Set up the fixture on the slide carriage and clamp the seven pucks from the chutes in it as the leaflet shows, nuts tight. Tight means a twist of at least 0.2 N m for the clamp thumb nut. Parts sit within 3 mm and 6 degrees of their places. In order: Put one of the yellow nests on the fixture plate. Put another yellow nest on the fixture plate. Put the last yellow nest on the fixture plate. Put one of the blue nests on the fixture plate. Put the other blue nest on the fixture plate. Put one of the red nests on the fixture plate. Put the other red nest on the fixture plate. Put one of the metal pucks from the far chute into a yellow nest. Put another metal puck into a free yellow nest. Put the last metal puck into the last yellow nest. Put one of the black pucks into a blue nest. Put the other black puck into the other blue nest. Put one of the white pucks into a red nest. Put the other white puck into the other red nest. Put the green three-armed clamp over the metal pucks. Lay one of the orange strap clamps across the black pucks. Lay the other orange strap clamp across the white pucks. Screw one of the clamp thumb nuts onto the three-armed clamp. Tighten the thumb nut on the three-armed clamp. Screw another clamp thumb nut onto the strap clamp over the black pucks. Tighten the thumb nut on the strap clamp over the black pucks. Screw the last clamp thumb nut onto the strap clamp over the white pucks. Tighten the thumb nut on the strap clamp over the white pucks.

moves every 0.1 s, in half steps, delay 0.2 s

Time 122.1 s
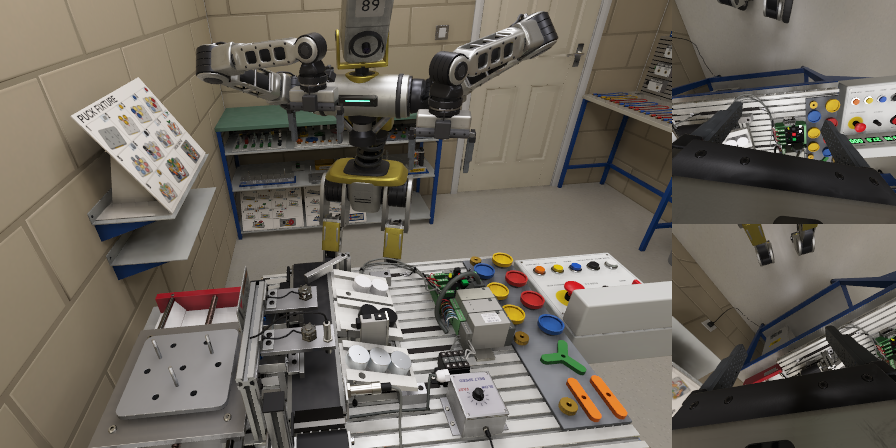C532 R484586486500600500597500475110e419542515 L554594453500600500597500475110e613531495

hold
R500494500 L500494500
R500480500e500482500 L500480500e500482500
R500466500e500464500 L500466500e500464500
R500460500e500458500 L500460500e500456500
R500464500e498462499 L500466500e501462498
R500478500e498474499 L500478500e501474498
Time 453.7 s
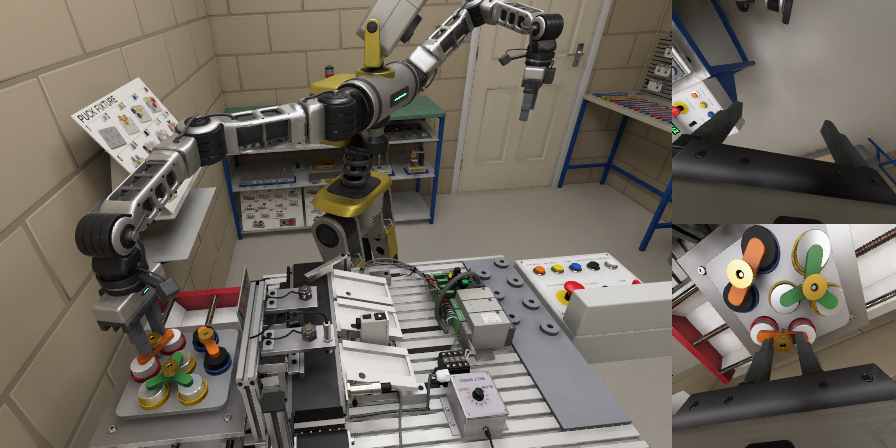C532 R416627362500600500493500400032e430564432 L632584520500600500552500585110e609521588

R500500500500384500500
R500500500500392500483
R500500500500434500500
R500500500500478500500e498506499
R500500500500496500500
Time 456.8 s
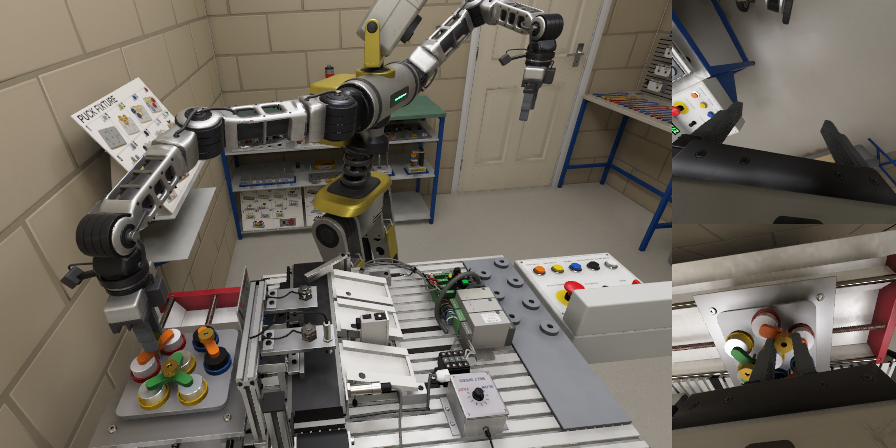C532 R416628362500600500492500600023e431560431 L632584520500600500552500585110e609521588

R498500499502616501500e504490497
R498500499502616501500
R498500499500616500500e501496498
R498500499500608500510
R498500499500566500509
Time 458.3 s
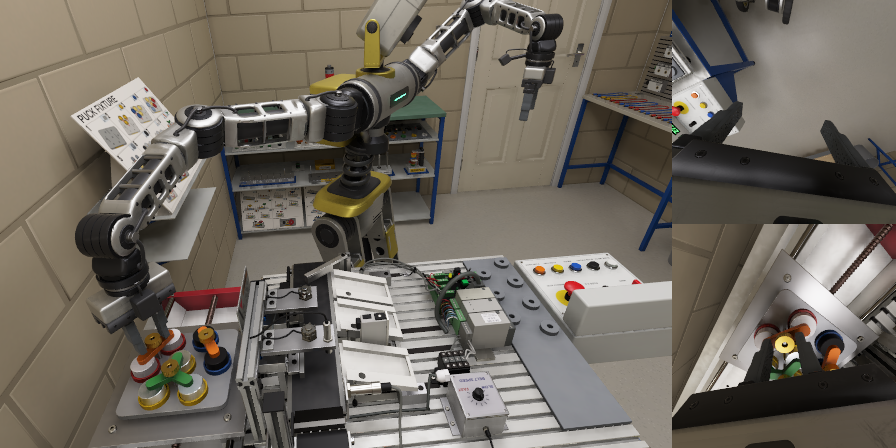C532 R416628362500600500550500587032e431559431 L632584520500600500552500585110e609521588

R500500500500384500500
R500500500500384500500e499508502
R500500500500384500500
R498502499499384502500
R500502500499386502500e498506504
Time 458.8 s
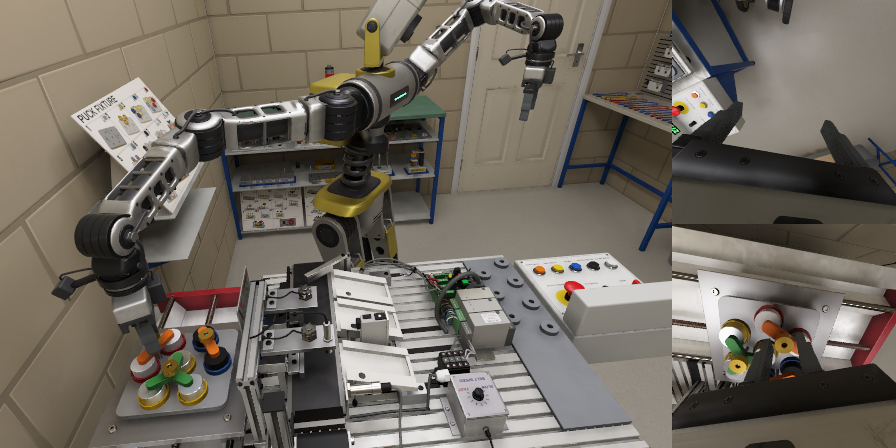C532 R416628362501600500446500584032e431561431 L632584520500600500552500585110e609521588

R500500500500386500500
R500498500501384498500
R500498500500384500500e498508504
R500500500500384500500
R500500500500386500500
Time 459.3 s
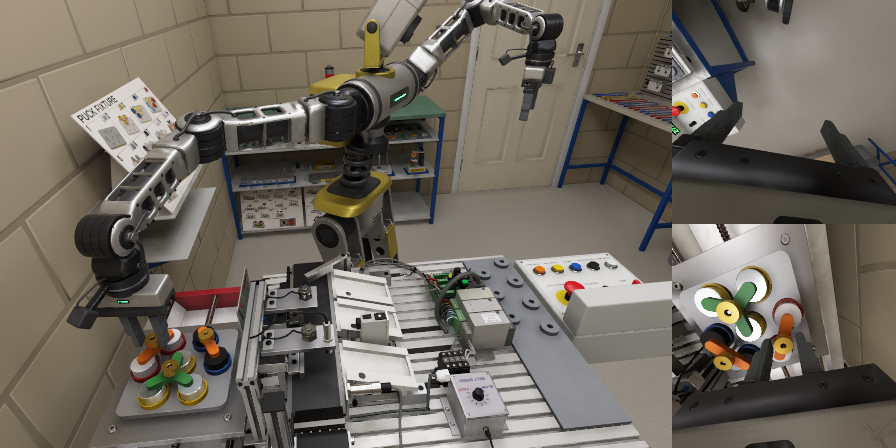C532 R415628362500600500400500491032e430562431 L632584520500600500552500585110e608521588

R500502500500386500500
R500500500500384500500e498508504
R500500500500384500500
R500500500500384500500
R500500500500384500500e498506499
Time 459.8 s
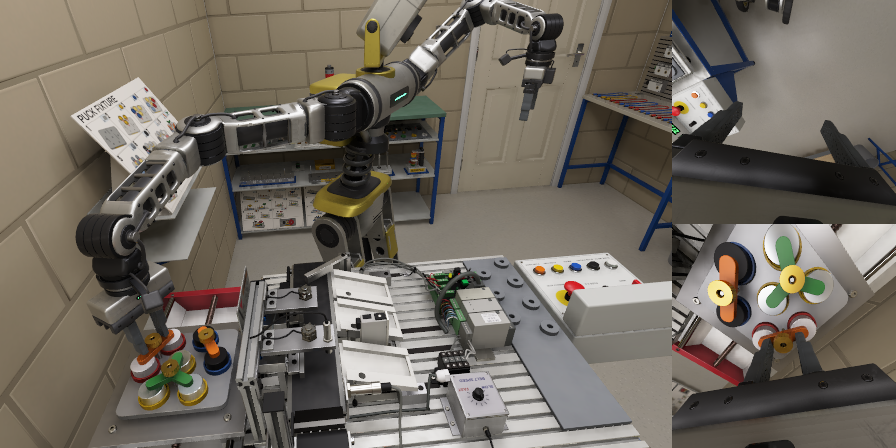C532 R416628362500600500462500408032e430563432 L632584520500600500552500585110e609521588

R500500500500386500500
R500500500500386500500
R500500500500384500500
R500500500500392500479e499504497
R500500500500434500500
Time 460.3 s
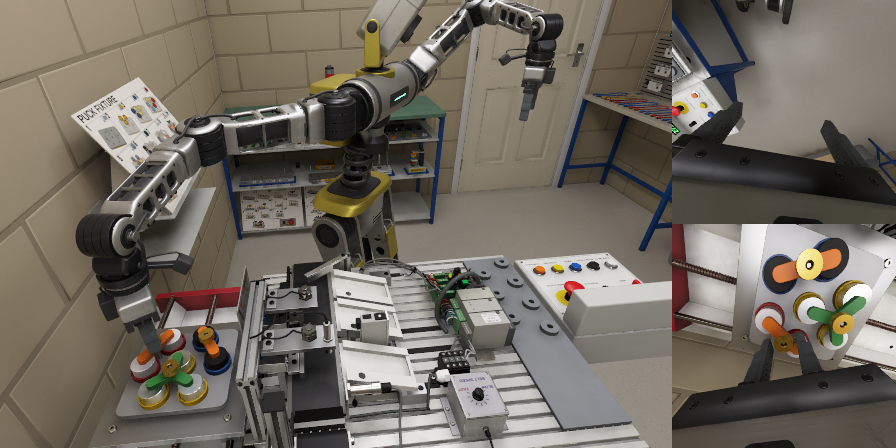C532 R415628362500600500564500423032e430564432 L632584520500600500552500585110e609521588

R500500500500476500500
hold
hold
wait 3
R500500500502508501500
R500500500502546501500
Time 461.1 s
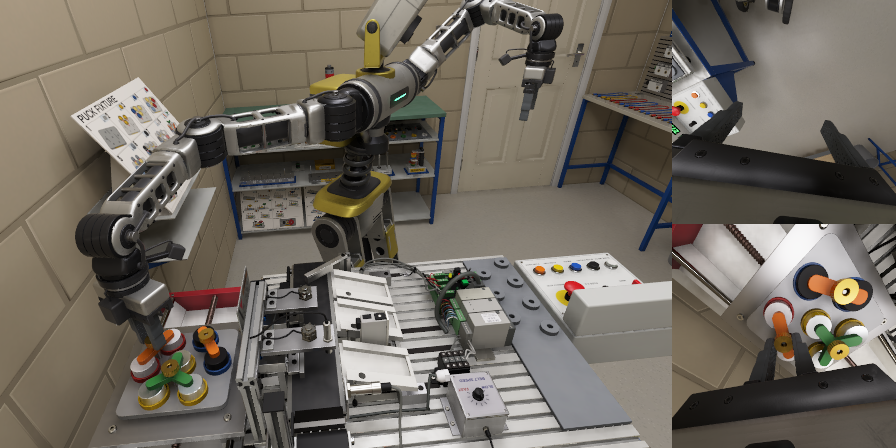C532 R416628362500600500590500456023e430565432 L632584520500600500552500585110e608521588

R500500500500588500500e498500499
R500500500500606500500
R500500500500610500500
R500500500500610500500e499500497
R501500498500608500500
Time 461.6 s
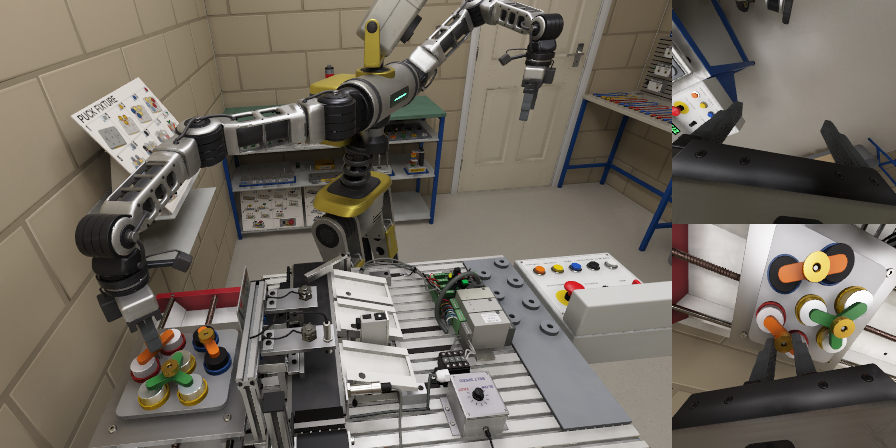C532 R415628362500600500553500415023e430564432 L632584520500600500552500585110e609521588

R501500498500610500500
R501500498501610498500e501502498
R501500498501610498500
R501500498500610500500
R501500498500608500500
